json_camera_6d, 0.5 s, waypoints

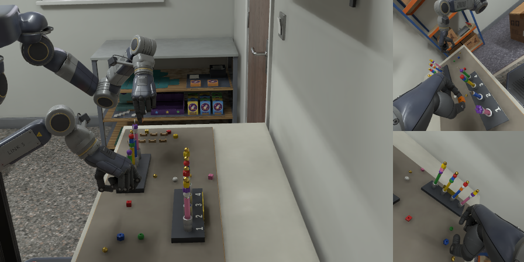R -194 156 1102, 2 92 40, 100 -3 0, 14, tips 17 26 106, 17 68 108, 7 44 74, -10 40 66, -21 39 59. L -181 -43 1424, 2 92 40, -4 -40 92, 2, tips 15 -35 124, 16 -59 126, 7 -45 64, -10 -42 57, -22 -41 52. Base. Camera 1462, -3 -92 -39
{"right": {"position": [-0.194, 0.156, 1.102], "rotation": [-0.009, -0.395, 0.918, 1.000, -0.025, -0.001], "gripper": 0.014, "thumb": [0.017, 0.026, 0.106], "index": [0.017, 0.068, 0.108], "middle": [0.007, 0.044, 0.074], "ring": [-0.010, 0.040, 0.066], "little": [-0.021, 0.039, 0.059]}, "left": {"position": [-0.181, -0.043, 1.424], "rotation": [-0.999, 0.037, -0.023, -0.035, -0.395, 0.918], "gripper": 0.002, "thumb": [0.015, -0.035, 0.124], "index": [0.016, -0.059, 0.126], "middle": [0.007, -0.045, 0.064], "ring": [-0.010, -0.042, 0.057], "little": [-0.022, -0.041, 0.052]}, "base": [0.000, 0.000, 0.000]}

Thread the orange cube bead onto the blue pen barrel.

{"right": {"position": [-0.194, 0.156, 1.102], "rotation": [-0.009, -0.396, 0.918, 1.000, -0.026, -0.001], "gripper": 0.014, "thumb": [0.017, 0.027, 0.106], "index": [0.017, 0.068, 0.108], "middle": [0.007, 0.044, 0.073], "ring": [-0.010, 0.040, 0.066], "little": [-0.021, 0.039, 0.059]}, "left": {"position": [-0.203, -0.041, 1.392], "rotation": [-1.000, 0.026, 0.008, -0.003, -0.394, 0.919], "gripper": 0.000, "thumb": [0.016, -0.044, 0.122], "index": [0.017, -0.051, 0.123], "middle": [0.007, -0.045, 0.064], "ring": [-0.010, -0.042, 0.058], "little": [-0.021, -0.041, 0.052]}, "base": [0.000, 0.000, 0.000]}
